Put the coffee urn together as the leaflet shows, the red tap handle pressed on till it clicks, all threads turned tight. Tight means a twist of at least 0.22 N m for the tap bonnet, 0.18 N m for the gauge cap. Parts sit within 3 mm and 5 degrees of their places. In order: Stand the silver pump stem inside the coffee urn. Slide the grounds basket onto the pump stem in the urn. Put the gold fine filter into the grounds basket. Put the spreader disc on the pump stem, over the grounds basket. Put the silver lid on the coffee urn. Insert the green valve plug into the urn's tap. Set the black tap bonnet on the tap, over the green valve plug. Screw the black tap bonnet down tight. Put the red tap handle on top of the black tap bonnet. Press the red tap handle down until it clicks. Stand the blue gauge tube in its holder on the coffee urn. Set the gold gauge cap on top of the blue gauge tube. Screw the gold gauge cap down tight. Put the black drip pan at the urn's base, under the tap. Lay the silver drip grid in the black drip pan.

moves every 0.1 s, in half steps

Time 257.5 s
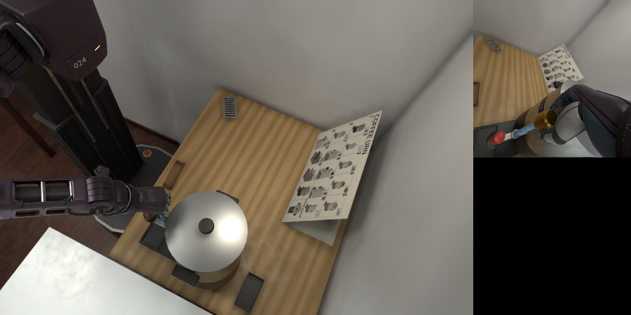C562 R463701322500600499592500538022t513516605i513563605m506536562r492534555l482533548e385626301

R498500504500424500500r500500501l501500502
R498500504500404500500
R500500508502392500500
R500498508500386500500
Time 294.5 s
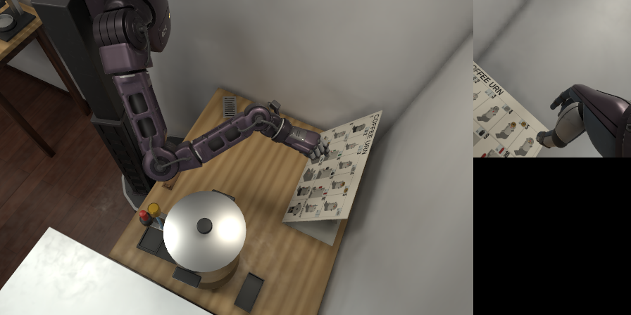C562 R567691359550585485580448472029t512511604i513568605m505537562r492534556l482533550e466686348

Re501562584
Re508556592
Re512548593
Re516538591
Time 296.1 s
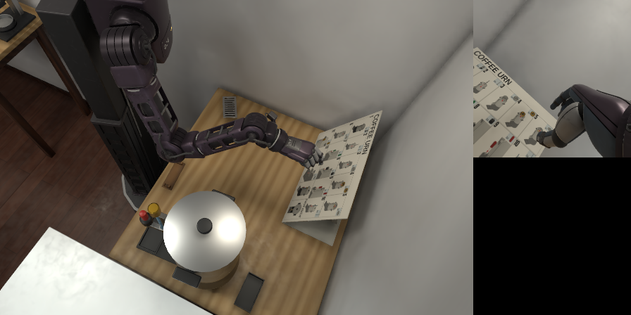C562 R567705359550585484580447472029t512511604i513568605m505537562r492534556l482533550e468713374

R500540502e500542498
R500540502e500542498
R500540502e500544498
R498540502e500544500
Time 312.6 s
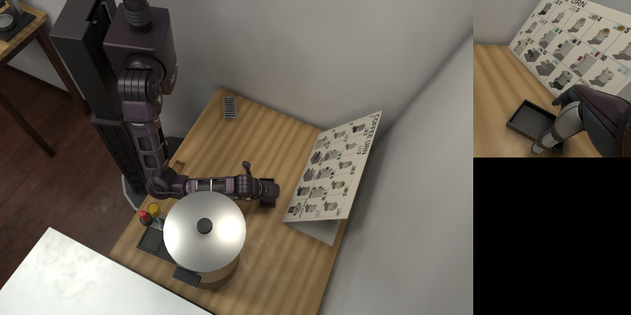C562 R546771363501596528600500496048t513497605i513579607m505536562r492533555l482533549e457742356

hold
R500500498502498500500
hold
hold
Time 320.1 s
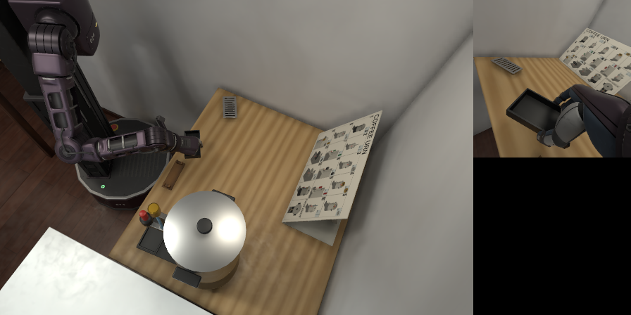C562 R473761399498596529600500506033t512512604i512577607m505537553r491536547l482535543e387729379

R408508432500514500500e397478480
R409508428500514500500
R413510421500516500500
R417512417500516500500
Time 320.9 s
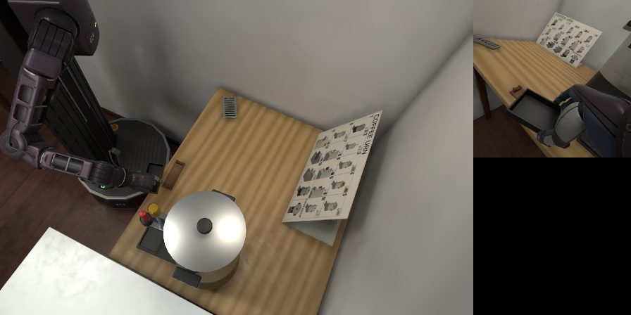C562 R440765364505595531599499485033t512512604i512577607m505537553r491536547l482535543e353719376

R438512402500518500500
R446512399500518502500
R451512397500518502500
R459510394500516500500
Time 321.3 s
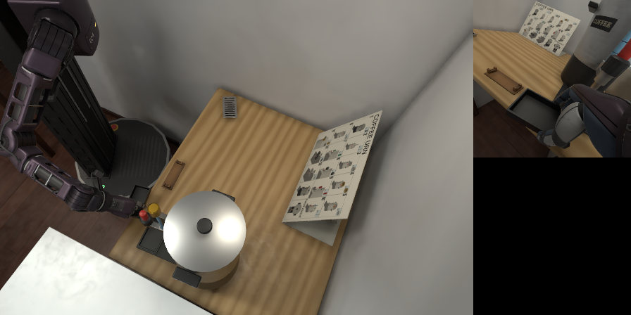C562 R429767343509595531596500473033t512512604i512577607m505537553r491536547l482535543e350716375

R469510396500516500500
R500512408500514500500
R533516426500510502500
R561516450
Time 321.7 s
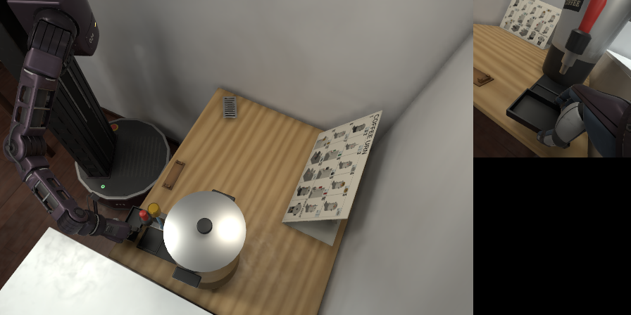C562 R431770326512594531594500465033t512512604i512577607m505537553r491536547l482535543e360715370

R574512467498502502500
R567508482
R552504491
R534502496
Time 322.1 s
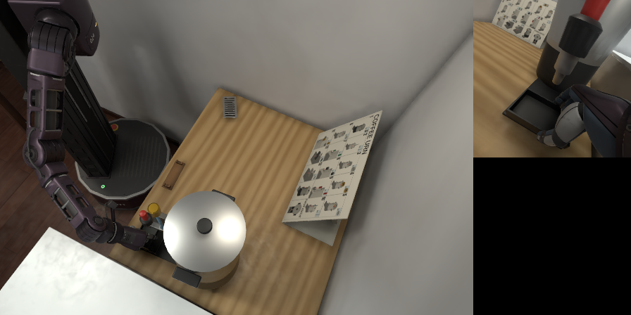C562 R443772322511595530593500464033t512512604i512577607m505537553r491536547l482535543e374715366

R520500499
R508500501
hold
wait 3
R502498504
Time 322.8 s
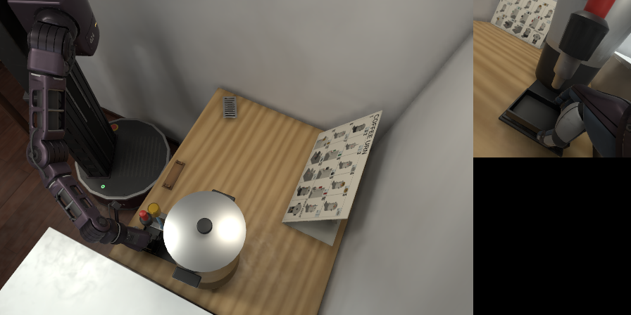C562 R444773322511595530593500464033t512512604i512577607m505537553r491536547l482535543e377715365

R502496504
hold
hold
hold
R506500504
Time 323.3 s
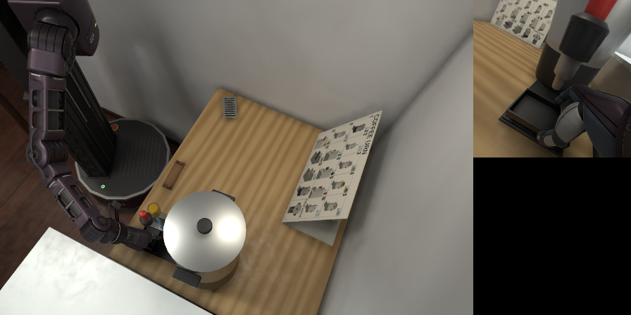C562 R445772322511595530593500464033t512512604i512577607m505537553r491536547l482535543e377715365

R512500503502502498500
R510500501504502498500
R506500502
hold
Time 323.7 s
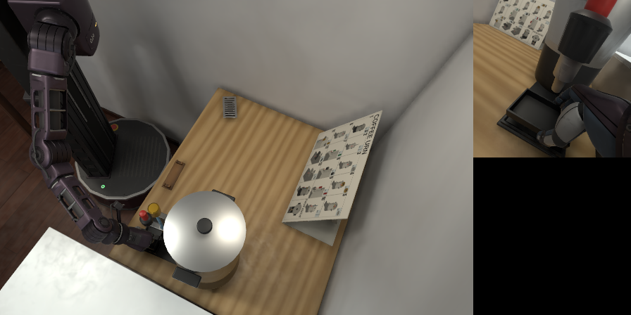C562 R447773322512594532593500464033t512512604i512577607m505537553r491536547l482535543e379715365

hold
hold
R500500502500502500500
R500504502
R500506502502502500500
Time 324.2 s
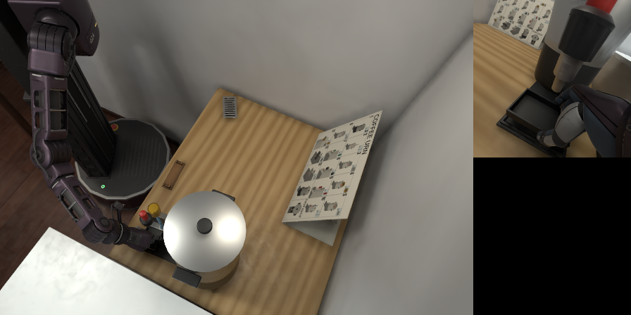C562 R447773322513594532593500463033t512512604i512577607m505537553r491536547l482535543e379715365

R500508502
R500508502
R500510502
R500510502
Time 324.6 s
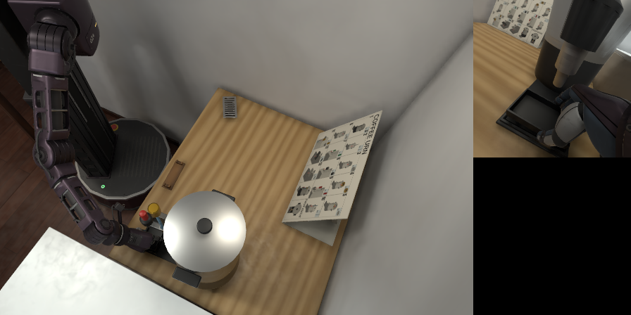C562 R447775322513594533593500462033t512512604i512577607m505537553r491536547l482535543e381716366

R500510502
R500506502
R500502502
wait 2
Rt501510499i500491501
R498496502t499500500i499500500
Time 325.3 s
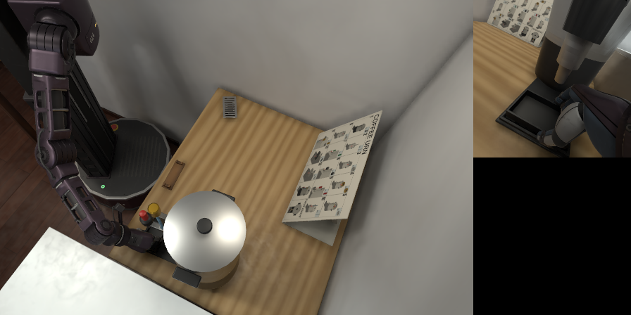C562 R447777322513594532593500462033t512511604i513577607m505537553r491536547l482535543e382716366

R492482500t500498500i500502500
R480468499t500496500i500503500
R451462511t500485500i500506499m500500502r500500501l500500501
R422468529t500483499i500507498m500500505r500499505l501498502
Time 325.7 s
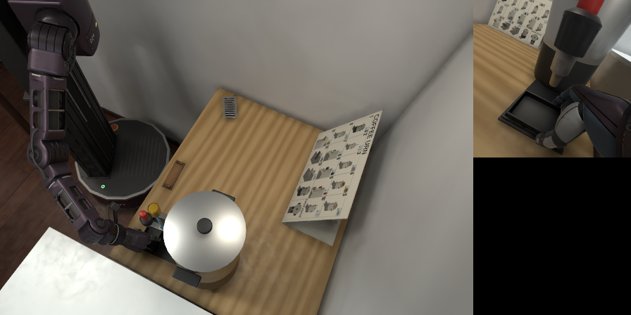C562 R443772322513594532593500462043t512505605i513584605m505537554r491536547l482535543e375715366

R407476552t500488499i500506498m500500505r500499504l500498504
R410486570500498502500m500500505l500499503
R436500592502494504500t501499500i499490504m500500504r500498503
R463512615502492504500i500483508m500499503l501500501
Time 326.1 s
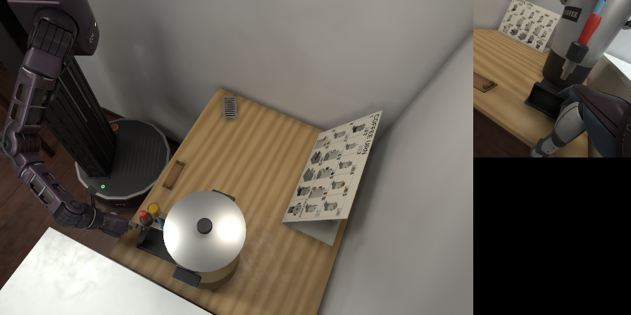C562 R427766333515594530593497463065t512493604i511603596m505537560r492534552l482533547e353715373

R484518627502490506500i502480509r500499503l501500501
R492520627502488506500i502478509m500500501l500500501
R494518625504488508500i503481507l500500501
R497508618502488504500i501498501r500501501l500500501
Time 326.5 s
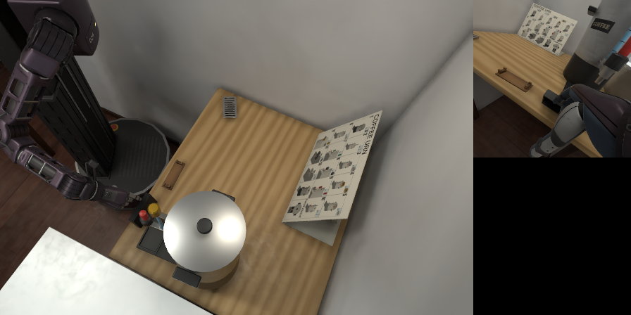C562 R424768354512594531595498468055t513493604i513584605m505536562r492533554l482533548e340717384

R503504618502490502500i500505499l500500501
R513502619500490502500l500500501
R527502615500490502500i499501499l500500501
R537502614500488500500i499499500
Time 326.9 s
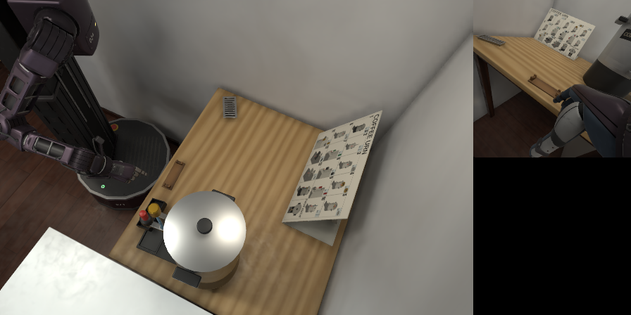C562 R425769380508595531597500475056t513493604i513586605m505537562r492534555l482533549e336721393

R541504614500488500500l501500501
R541504612500490500500
R549504607500490500500e539552550
R559502603500490500500
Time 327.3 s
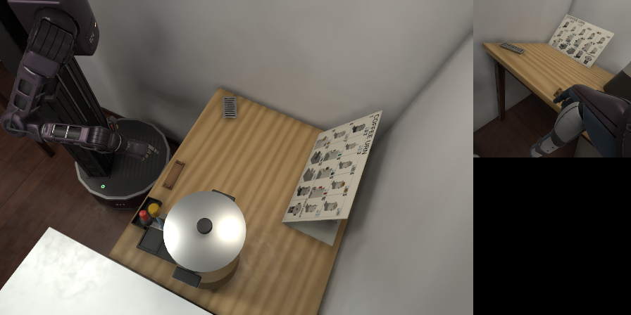C562 R433770402506595532598500482055t513493604i512585605m505537562r492534555l482533550e342729402

R570502596498490500500
R578502587498490500500e577546521
R583504583500490500500e587540509
R583504581500492500500e591536512
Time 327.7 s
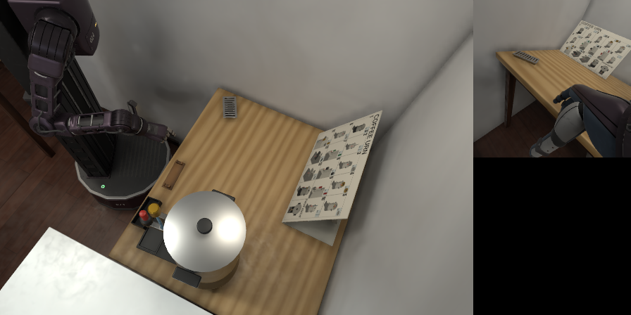C562 R448771421504595531599500489055t513493604i512585605m505537562r492534555l482533550e357739408

R585504581500492500500e595528508
R587502579498492500500e599522508
R595502570498492500500e608514499
R596502562500492500500e609510509
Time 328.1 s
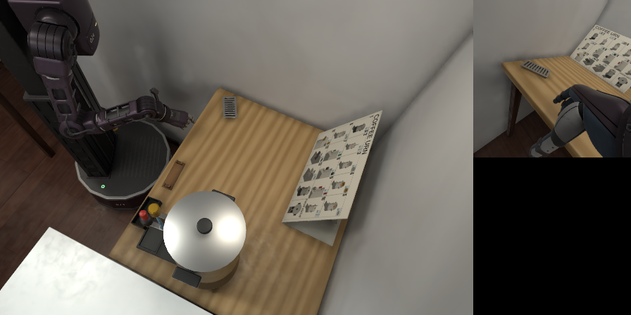C562 R465771437502595530600500495055t513493604i512585605m505537562r492534555l482533550e377744410

R602502556500492500500e613500507
R606502554500492500500e615492509
R607502551498492500500e613484515
R605502552500492498500e611474513
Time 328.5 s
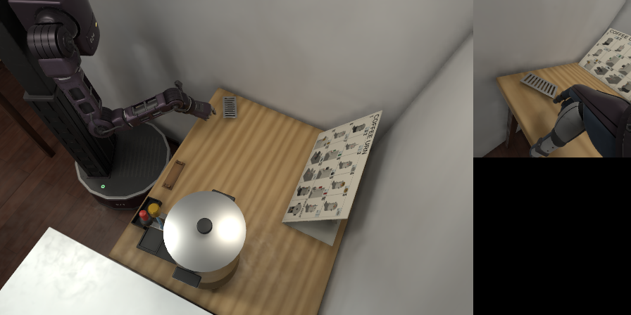C562 R486772447499596530600501501055t513493604i512585605m505537562r492534555l482533550e401743413

R601500550500494498500e609464509
R595502546500494500500e603458510
R578500537e585460513
R556500529500496498500e563468508
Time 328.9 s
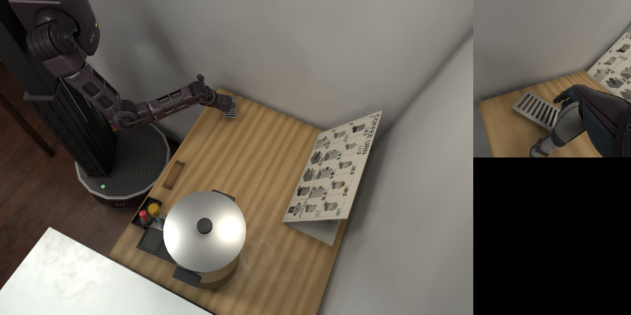C562 R505773457498596529600501505055t513493604i512585605m505537562r492534555l482533550e421735415

R531500516500498498500e536478500
R517500509e522486495
hold
hold
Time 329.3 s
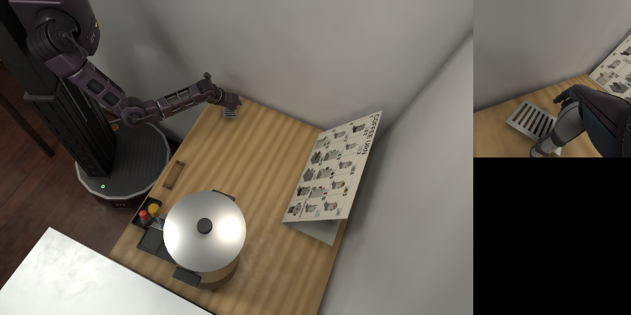C562 R510773459498596529600500506055t513493604i512585605m505537562r492534555l482533550e427732415

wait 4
R496500502
hold
hold
hold
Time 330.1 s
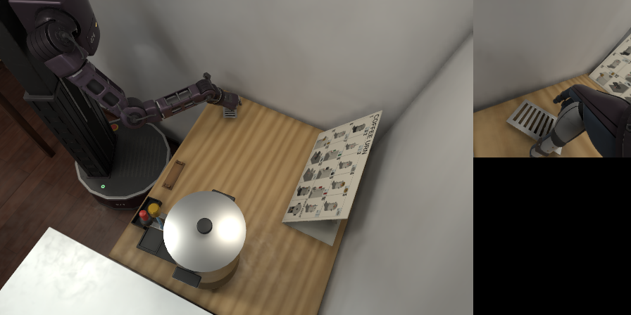C562 R509773459498596529600500506055t513493604i512585605m505537562r492534555l482533550e426732415

R491486487500502500500
R480474469500506500500
R468464442500510500500
R463462422500512500500
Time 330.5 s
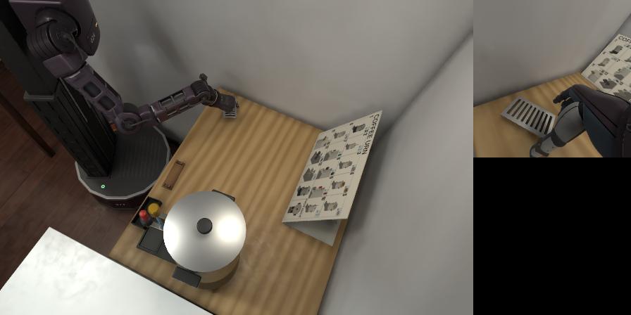C562 R506769453499596529600500502055t513493604i512585605m505537562r492534555l482533550e423733410

R464474402500514500500
R467490394500514500500
R471498388500516500500
R473498387500516500500
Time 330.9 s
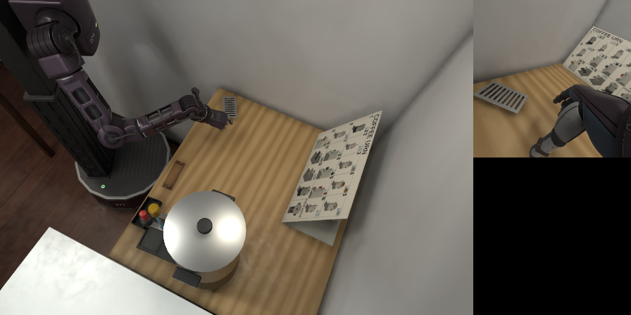C562 R500765428503596529600500490055t513493604i512585605m505537562r492534555l482533550e413733396

R473500385500514502500
R471500388500514502500
R471500388500514500500
R467498388498516500500
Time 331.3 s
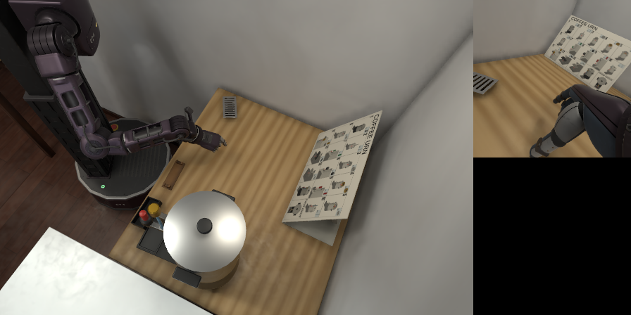C562 R494765405506595529598500481055t513493604i512585605m505537562r492534555l482533550e404729383

R457498390498514500500
R447500395500514500500
R436500406500514500500
R424498413500514500500
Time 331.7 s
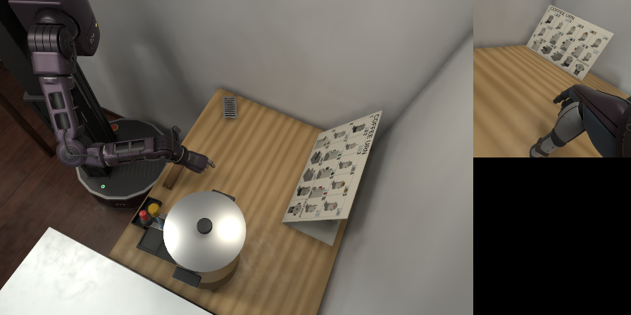C562 R483765384509595528596500471055t513493604i512585605m505537562r492534555l482533550e392724373

R413498423498510500500
R405498430498510500500
R402498434500510500500
R402500438500510500500
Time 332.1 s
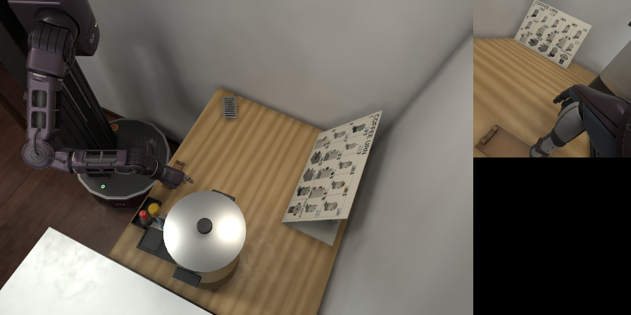C562 R465764369511595528593499464055t513493604i512585605m505537562r492534555l482533550e373716366

R402502436498508498500
R406504436498506496500
R414510431495506486500
R424516433491504479500
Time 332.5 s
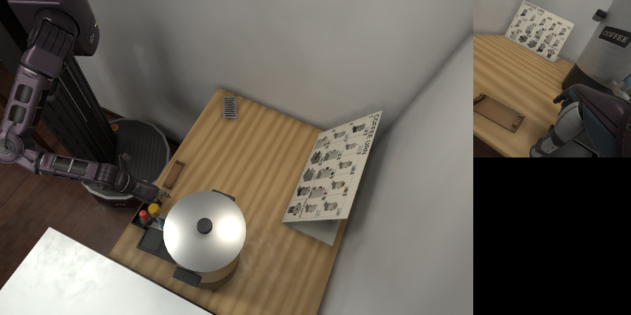C562 R447766355519595525591492460055t513493604i512585605m505537562r492534555l482533550e356708366

R438518438486502473500
R450518441486502473500e463500522
R461518446486502475500
R469514460489502477500
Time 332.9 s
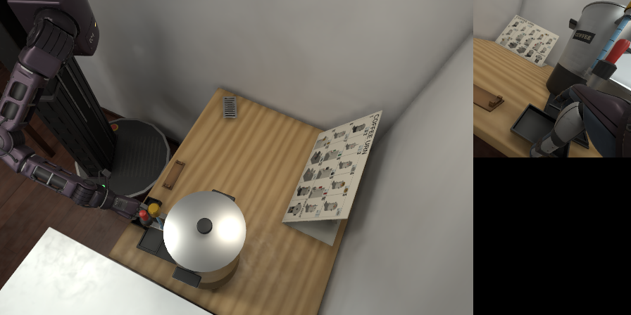C562 R437769343537592516587472460055t513493604i512585605m505537562r492534555l482533550e347708371

R478510475493500482500
R489506489495498490500
hold
hold
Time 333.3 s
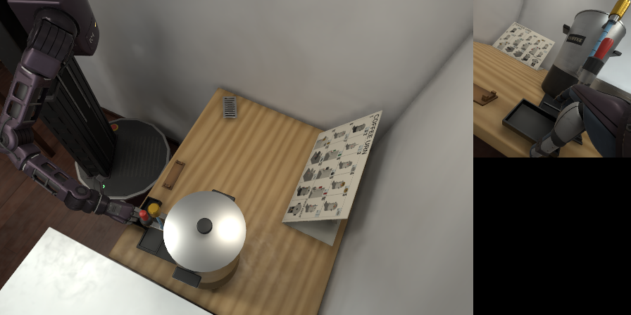C562 R435770340542589514586466461055t513493604i512585605m505537562r492534555l482533550e347717379

hold
hold
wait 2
R504500502
hold
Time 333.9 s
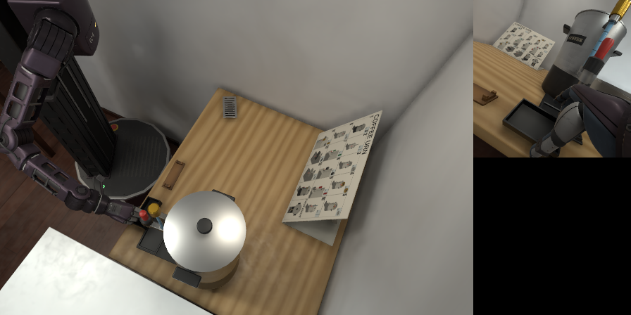C562 R435770340542590514586466461055t513493604i512585605m505537562r492534555l482533550e347717379

hold
hold
R506512502500502500500t499504500i500497500
R510526501500502502500t500507502i501493502
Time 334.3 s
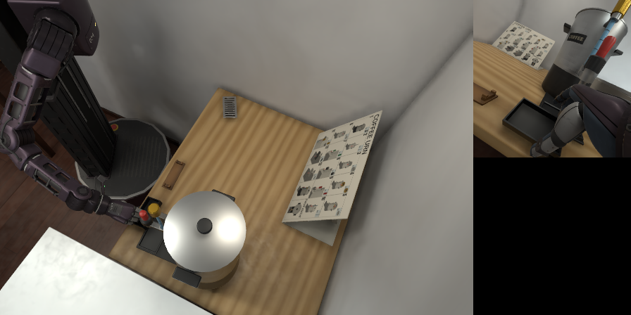C562 R436771340542590514586466461053t513494604i512584605m505537562r492534555l482533550e347718379

R510534501t500502500i500498500
R510532499498502502500
R506520502t500499499
hold
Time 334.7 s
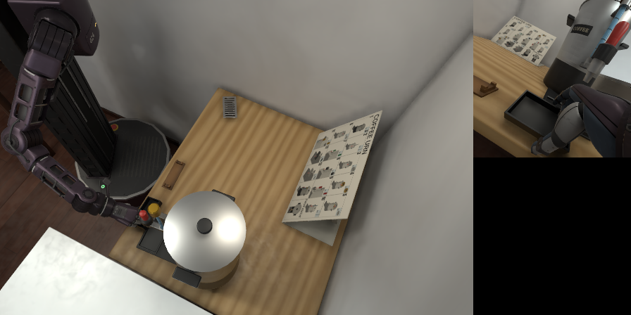C562 R438777340542590513585466460050t513497605i512581605m505537562r492534555l482533550e351721380

hold
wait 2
Rt500505500i500494500
hold
Rt500505500i500495500
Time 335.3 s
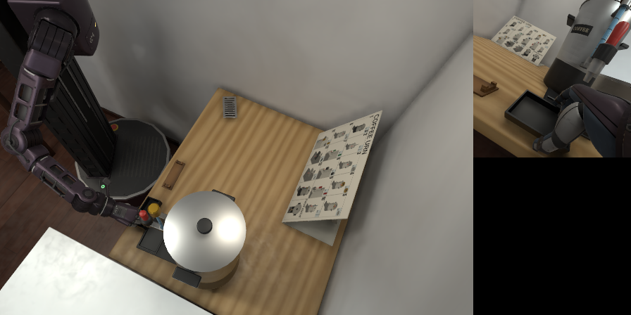C562 R437777340541590513585466460044t513501604i512577605m505537562r492534555l482533550e351721380

Rt500505500i500494500
Rt500505500i500494500
Rt500505500i500494500
Rt500503500
Rt500511500i501488500m500500498r500500498l500500499
Rt501519499i502480498m500500497l500500498
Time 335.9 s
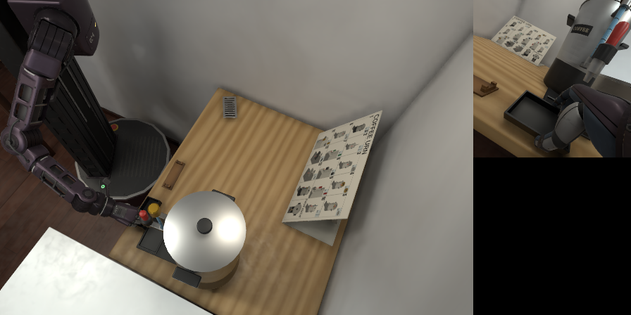C562 R437777340541590513585466460037t513505604i512571605m505537562r492534555l482533550e351721380

Rt501522498i502479497r500500497
Rt502524497i502478496m500500497l501500498
Rr500500498l501500498
Rm500500497r500500498
Ri502478497r500500498l500500498
hold
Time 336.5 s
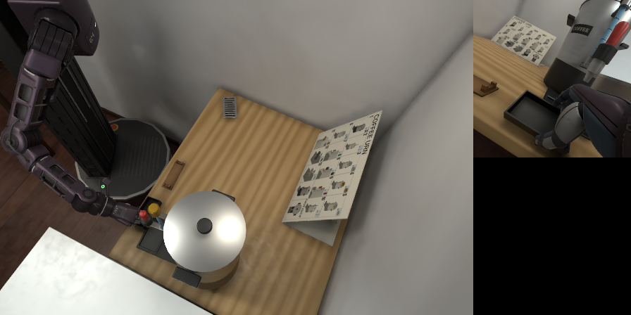C562 R437777340541590513585466460035t513506605i513571605m505537556r492534550l482533546e351721380

Rm500500498r500500498l500500498
R500490502
R498476502
R500466494502498506500t501522497m500501498r500501499l500501499
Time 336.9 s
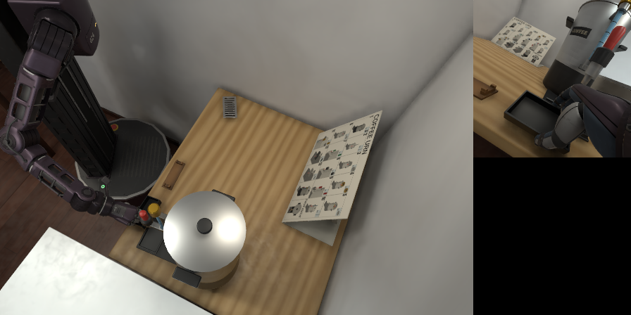C562 R437774340541590513585467460035t513506605i513571605m505537554r492534549l482533544e350720379

R501468478507498512500e505450448
R505480460511496519500e528448436
R511494445514494525500
R514502441516492529500r499501499l500501499
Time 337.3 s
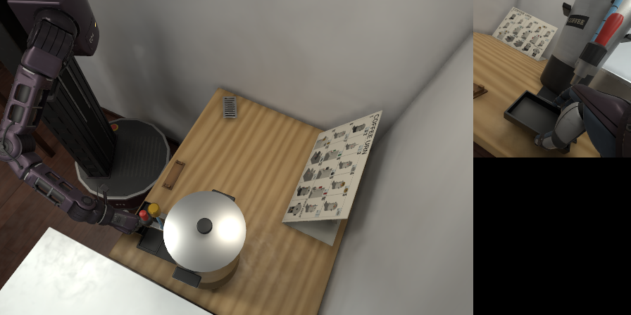C562 R437771333530593520590480461036t513506604i513571605m505538553r492534548l482534543e354711369

R514504441516494529500
R521502451511496523500
R534500464507496516500
R541500479503498510500
